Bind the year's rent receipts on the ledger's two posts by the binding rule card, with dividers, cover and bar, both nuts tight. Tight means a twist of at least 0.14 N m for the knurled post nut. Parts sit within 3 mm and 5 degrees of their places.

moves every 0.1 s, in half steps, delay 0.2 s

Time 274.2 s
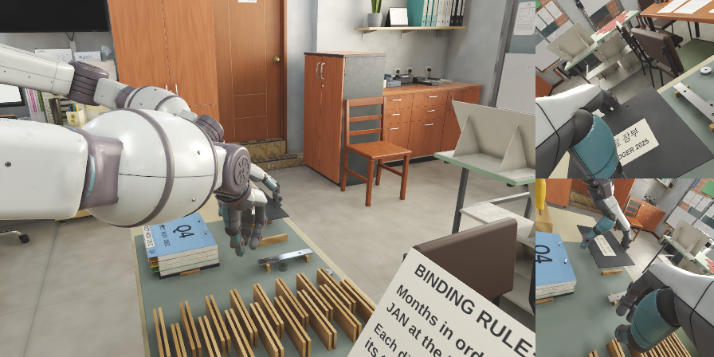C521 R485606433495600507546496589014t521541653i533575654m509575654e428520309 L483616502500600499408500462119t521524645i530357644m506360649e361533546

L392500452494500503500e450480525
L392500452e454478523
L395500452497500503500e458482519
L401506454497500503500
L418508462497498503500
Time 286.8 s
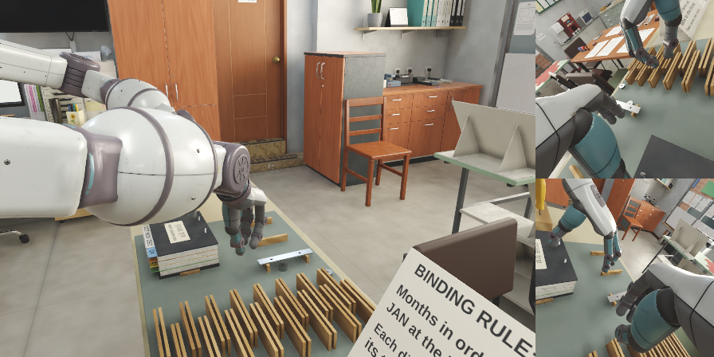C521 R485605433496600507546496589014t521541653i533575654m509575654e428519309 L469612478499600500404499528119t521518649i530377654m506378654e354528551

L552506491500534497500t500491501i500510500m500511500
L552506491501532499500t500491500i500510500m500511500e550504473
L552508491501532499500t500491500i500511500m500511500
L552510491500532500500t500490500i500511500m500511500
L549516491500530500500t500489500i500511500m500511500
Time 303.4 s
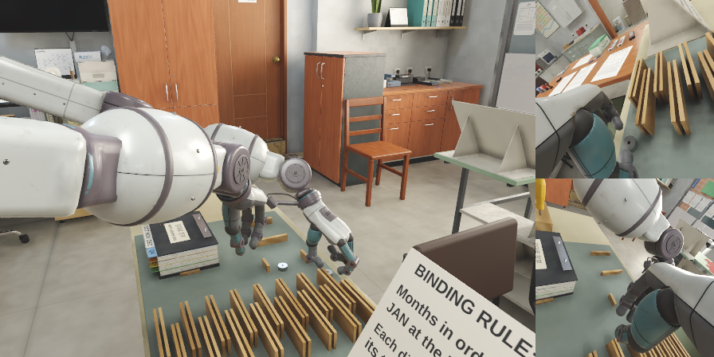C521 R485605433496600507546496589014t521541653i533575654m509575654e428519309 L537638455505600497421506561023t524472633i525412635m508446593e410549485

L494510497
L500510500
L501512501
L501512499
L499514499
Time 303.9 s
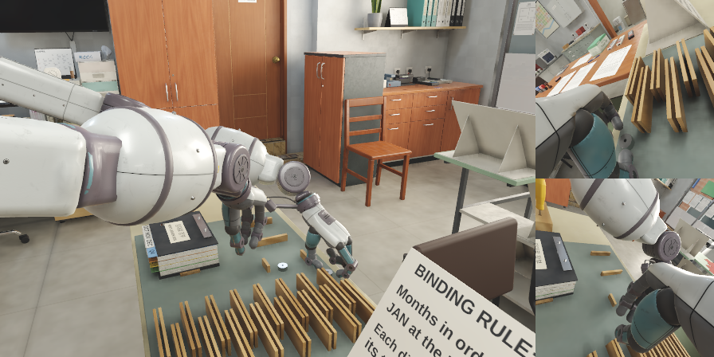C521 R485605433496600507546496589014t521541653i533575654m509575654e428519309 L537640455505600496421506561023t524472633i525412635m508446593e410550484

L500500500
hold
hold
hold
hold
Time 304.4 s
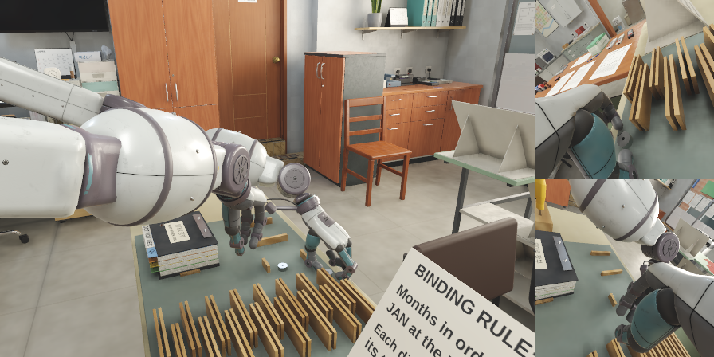C521 R485605433496600507546496589014t521541653i533575654m509575654e428519309 L537642455505600497421506561022t524471633i525412635m508446593e410550483

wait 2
L501500499t500497500i500504500
Lt500496500i501505500
Lt500496500i501505500
Lt500497500i501505500
Lt500498500i500505500
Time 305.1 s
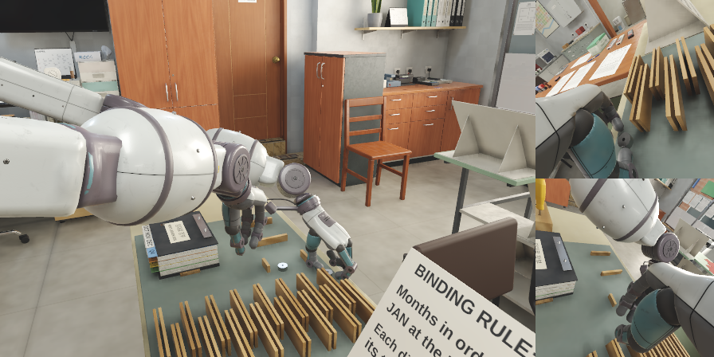C521 R485605433496600507546496589014t521541653i533575654m509575654e428519309 L537642455505600497421506561018t524469633i526416635m508446593e410550483

Lt500498500i500505500
Lt500497500i500505500
Lt500497500i501505500
Lt500496500i501505500
Lt500500499i500501499m500500499
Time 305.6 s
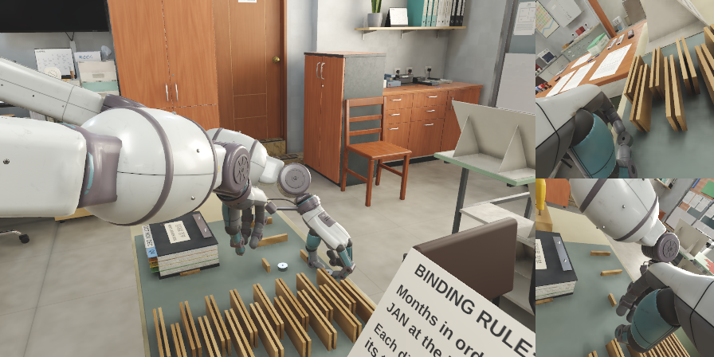C521 R485605433496600507546496589014t521541653i533575654m509575654e428519309 L537641455505600497421506561010t524465633i526423635m508446593e410550483

Lt500498498i500503498m500500496
Lt501496498i501504497
Li501504498m500500496
L500498500t501495499i501506498m500500496
L500486500m500500496
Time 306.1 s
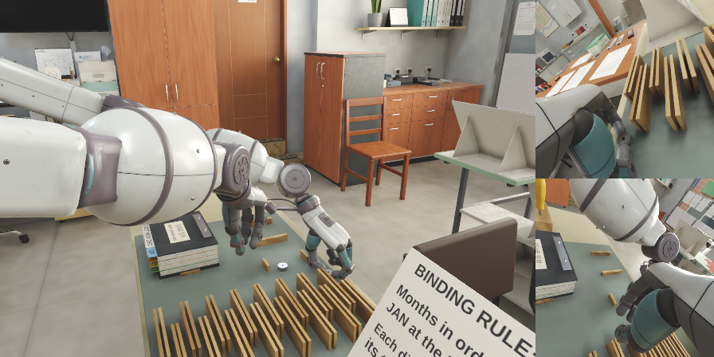C521 R485605433496600507546496589014t521541653i533575654m509575654e428519309 L537642455505600497421506561009t524464633i527424635m509445590e410550483

L500464500t500494498m500500496
L497444500m500500496
L492432503
L476426511m500500496
L460416520e464458600
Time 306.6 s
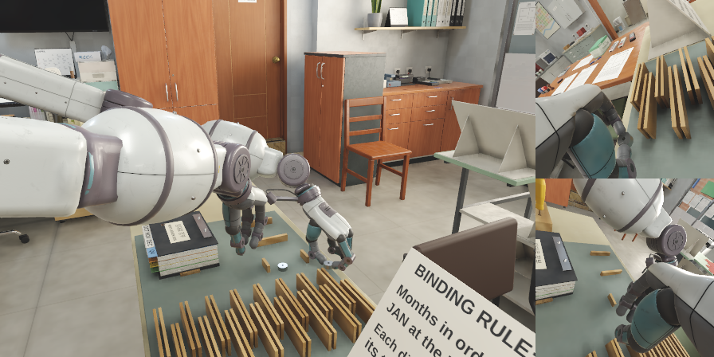C521 R485605433496600507545496589014t521541653i533575654m509575654e428519309 L537633455505600497421506561008t524464633i527425635m509445584e409548489

L439426533499496501500m500500497e448456615
L418450544499488501500t501495498m500499498e431462619
L403478549499482501500e418472615
L399488551497478500500e413474605
L400496552497476503500e413476594
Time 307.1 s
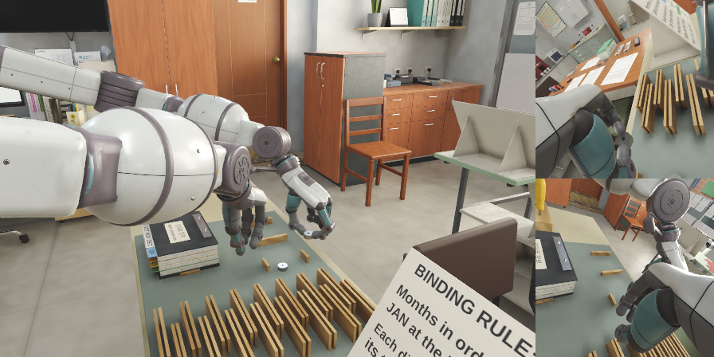C521 R485605433496600507546496589014t521541653i533575654m509575654e428519309 L523617462506600498418506557009t524464633i527425635m509445579e398538514

L400502552497476503500
L399506551499476501500
L400502552499476501500
L403500552499474501500
L401504550500474503500
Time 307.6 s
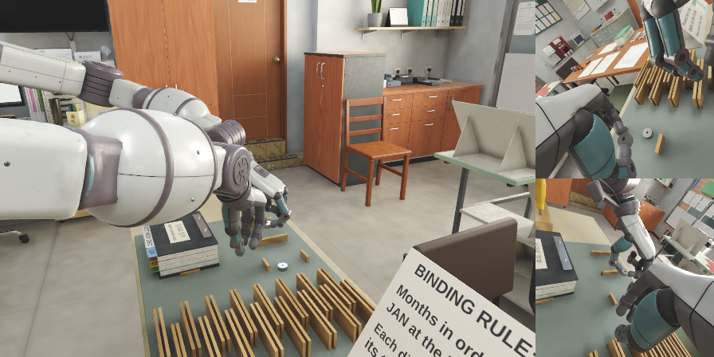C521 R485605433496600507546496589014t521541653i533575654m509575654e428520309 L497616475507600498408507538009t524464633i527425635m509444579e375533538

L400504549500476503500
L401502550500476500500e414472546
L403504552500476500500
L406504549500476503500
L413504544500478503500
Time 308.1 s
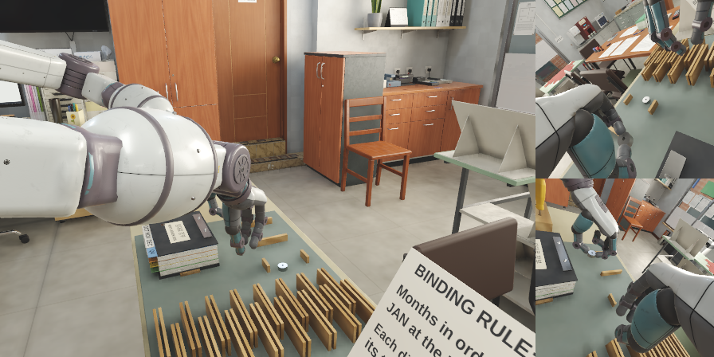C521 R485605433496600507546496589014t521541653i533575654m509575654e428519309 L471617489507600499402507516009t524464633i527425635m509444579e352529552

L422504540500480503500
L438512532500484503500
L456518524500488500500
L475518512500494500500
L490510505
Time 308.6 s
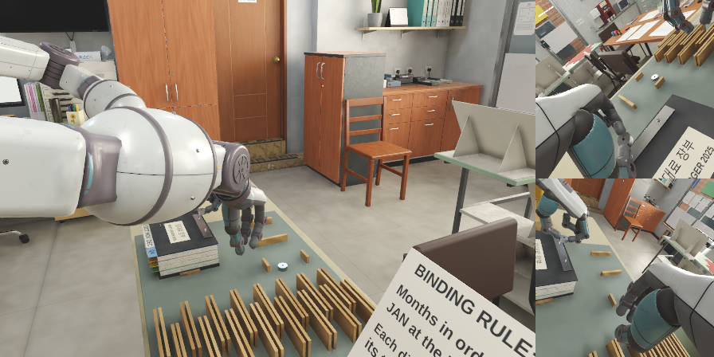C521 R485605433496600507546496589014t521541653i533575654m509575654e428519309 L452618499506600500400506498009t524464633i527425635m509444579e334521559

hold
hold
L500500500
L500502503
L500504506
hold
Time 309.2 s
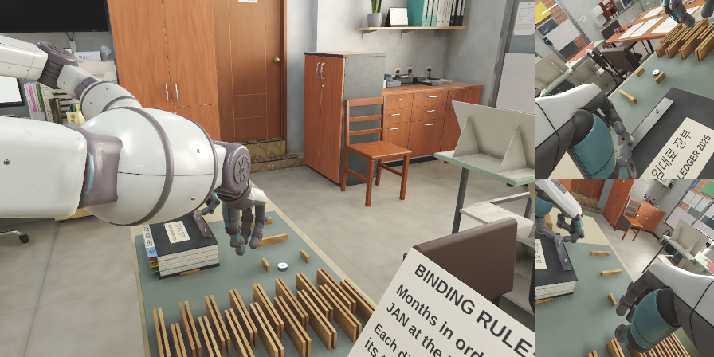C521 R485605433496600507546496589014t521541653i533575654m509575654e428519309 L450620500506600500400506497009t524464633i527425635m509444579e332521559

L501502501
hold
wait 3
L500502500
L500504500
L499508499
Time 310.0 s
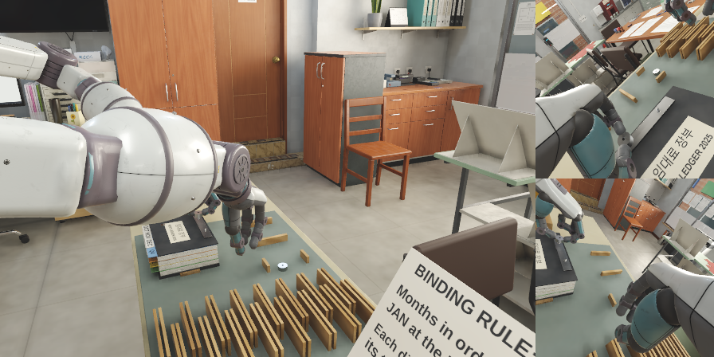C521 R485605433496600507546496589014t521541653i533575654m509575654e428519309 L450621501506600500400506497009t524464633i527425635m509444579e332521559

L500508500
L500508500
L500506500
L500506500
L500498500
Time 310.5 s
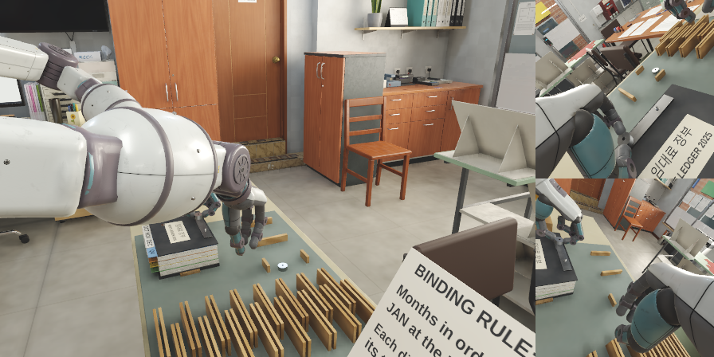C521 R485605433496600507546496589014t521541653i533575654m509575654e428519309 L450622500506600500400506497009t524464633i527425635m509444579e333522559

hold
hold
hold
Lt502495499
hold
Lt501497499i500504499
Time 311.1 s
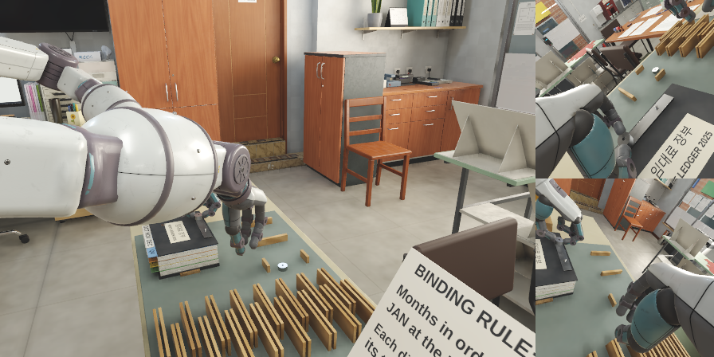C521 R485605433496600507546496589014t521541653i533575654m509575654e428519309 L450623501506600500400506497009t524464633i527425635m509444579e333522559

Lt500499500i500501500
L499498499t499500500i500499500
L499496499t500501500
L499492499501500501500t500501499i500499499
L499486499500500503500t500502499
L496484499t500504499i500497499
L493484499500500503500t500507501i499491500m500501505
L490484496499500504500t500509501i498488500m500502509
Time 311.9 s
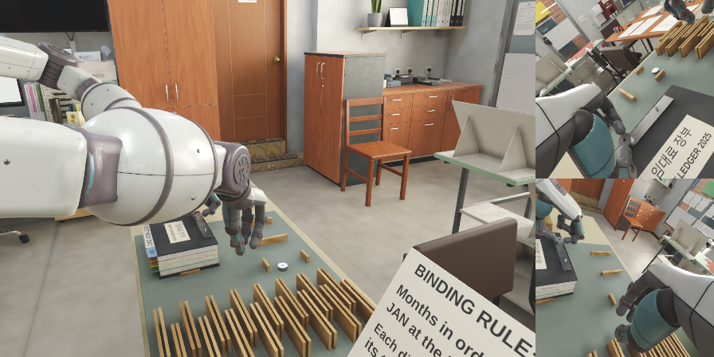C521 R485605433496600507546496589014t521541653i533575654m509575654e428519309 L449621500505600501400505497011t524465633i526423635m509444579e333521559

L491488495500500506500t500510504i498488500m500502509
L490492496500500506500t497510510i498489506m500500508
L490496496499500507500t497510514i497490511m500499505
L490498496499500507500t498509515i497489516m500499504
L490500496500500506500t501508510i498492513
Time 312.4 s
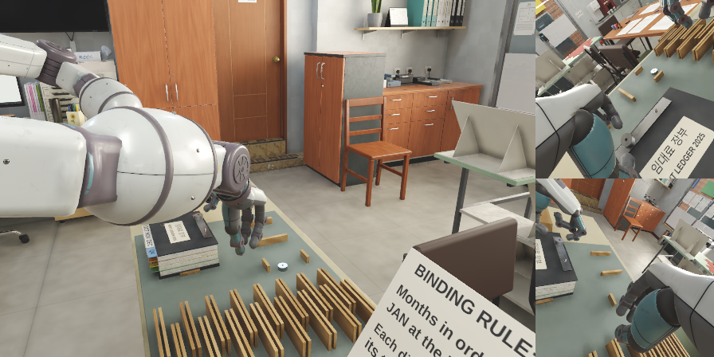C521 R485605433496600507546496589014t521541653i533575654m509575654e428519309 L447618499502600501400502497030t523478637i524408636m509446589e332519560

L490502496500500506500t502504506
L493502499t501501502
L496500499500500503500t501499501
Lt501500500
L500500500t499500500
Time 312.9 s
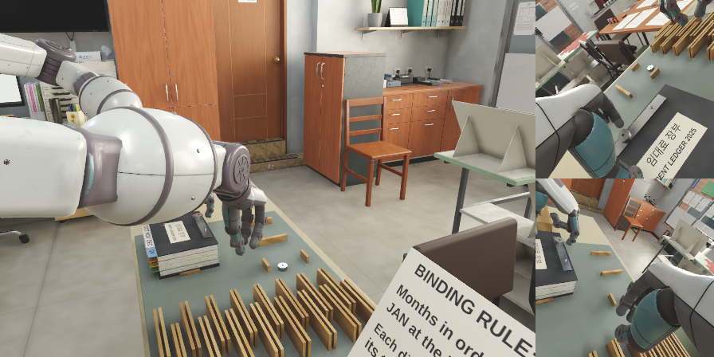C521 R485605433496600507546496589014t521541653i533575654m509575654e428519309 L445617499497600500400497497048t523489653i521396654m509446593e332519560

hold
hold
L494502500
L489502498
L484502488
L482500478
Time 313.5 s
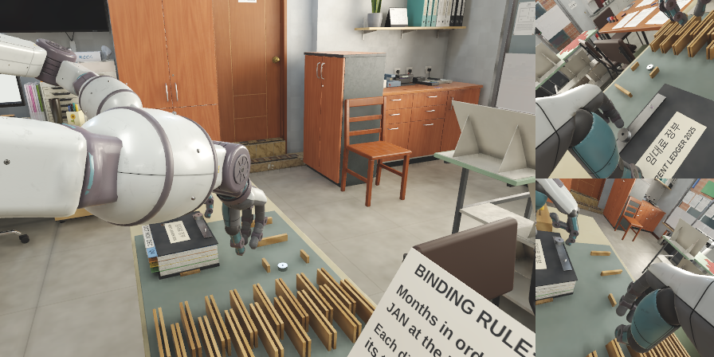C521 R485605433496600507546496589014t521541653i533575654m509575654e428519309 L444618499496600500400496497047t522488653i521396654m509446593e332519560

L476500475
L470500480i501504501
L466500496i501506501
L465500508
L471500522i500507500
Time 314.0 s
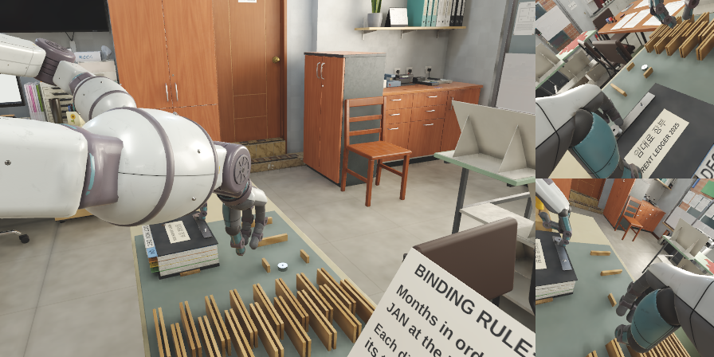C521 R485605433496600507546496589014t521541653i533575654m509575654e428519309 L439618494497600500400497497049t522488653i521391654m509446593e330518560

L483500530
L497500535i498502500
L510502534i499499500
L519500526i499497500
L528500517i499494500
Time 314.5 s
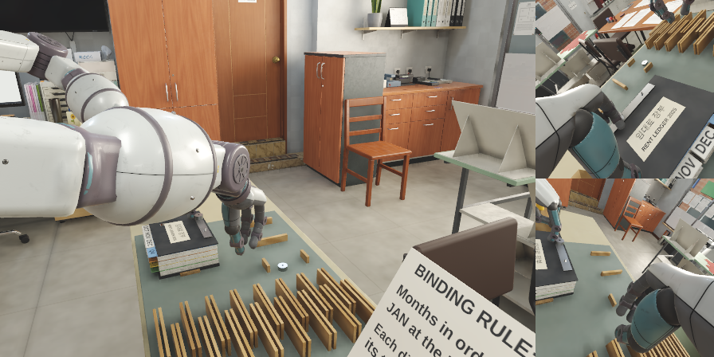C521 R485605433496600507545496589014t521541653i533575654m509575654e428519309 L433618499497600500400497497045t521488653i522400655m509446593e325514561

L533500503i499494500
L535500492i500492500
L529500478i500492500
L520500467i501494499
L506500464
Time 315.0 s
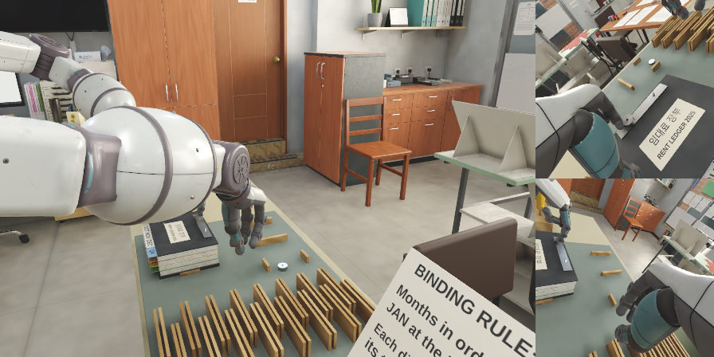C521 R485605433496600507545496589014t521541653i533575654m509575654e428519309 L439618503496600500400496496046t522488653i520398655m509446593e327516561

L493500466
L479500475i501502500
L472500483
L467500497i500504501
L466500507i500506501
